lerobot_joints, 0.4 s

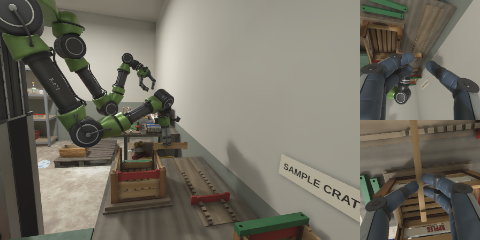R joints -21 19 98 30 -94 117, 561 7 204, 13 -8 -99, -2 -100 8, 2, tips 0 -10 144, 12 10 146, -12 10 146. L joints 35 25 136 42 -106 -162, 500 336 470, 31 -43 -85, 95 21 24, 18, tips 0 18 145, 12 -17 146, -12 -17 146. Torso joints 739. Base. Camera 393 -850 490, 26 95 -18, 97 -25 6
{"right_j1.pos": -21.3, "right_j2.pos": 18.7, "right_j3.pos": 97.5, "right_j4.pos": 29.9, "right_j5.pos": -94.3, "right_j6.pos": 117.4, "right_grip.pos": 2, "right_thumb_x.pos": 0.0, "right_thumb_y.pos": -9.8, "right_thumb_z.pos": 143.7, "right_index_x.pos": 11.5, "right_index_y.pos": 9.8, "right_index_z.pos": 145.9, "right_middle_x.pos": -11.5, "right_middle_y.pos": 9.5, "right_middle_z.pos": 145.8, "left_j1.pos": 34.9, "left_j2.pos": 25.0, "left_j3.pos": 136.0, "left_j4.pos": 41.8, "left_j5.pos": -105.7, "left_j6.pos": -161.6, "left_grip.pos": 14, "left_thumb_x.pos": 0.0, "left_thumb_y.pos": 18.0, "left_thumb_z.pos": 145.4, "left_index_x.pos": 11.5, "left_index_y.pos": -16.8, "left_index_z.pos": 146.4, "left_middle_x.pos": -11.5, "left_middle_y.pos": -17.2, "left_middle_z.pos": 146.4, "t1.pos": 738.6, "forward.pos": 0.0, "left.pos": 0.0, "turn_left.pos": 0.0}

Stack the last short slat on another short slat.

{"right_j1.pos": -34.1, "right_j2.pos": 9.8, "right_j3.pos": 110.8, "right_j4.pos": 23.2, "right_j5.pos": -92.4, "right_j6.pos": 128.3, "right_grip.pos": 0, "right_thumb_x.pos": 0.0, "right_thumb_y.pos": 16.1, "right_thumb_z.pos": 127.9, "right_index_x.pos": 11.5, "right_index_y.pos": -12.7, "right_index_z.pos": 134.4, "right_middle_x.pos": -11.5, "right_middle_y.pos": -12.9, "right_middle_z.pos": 133.9, "left_j1.pos": 34.8, "left_j2.pos": 25.0, "left_j3.pos": 135.9, "left_j4.pos": 41.8, "left_j5.pos": -105.7, "left_j6.pos": -161.6, "left_grip.pos": 14, "left_thumb_x.pos": 0.0, "left_thumb_y.pos": 17.5, "left_thumb_z.pos": 145.4, "left_index_x.pos": 11.5, "left_index_y.pos": -16.5, "left_index_z.pos": 146.4, "left_middle_x.pos": -11.5, "left_middle_y.pos": -17.0, "left_middle_z.pos": 146.4, "t1.pos": 738.6, "forward.pos": 0.1, "left.pos": 0.0, "turn_left.pos": 0.0}
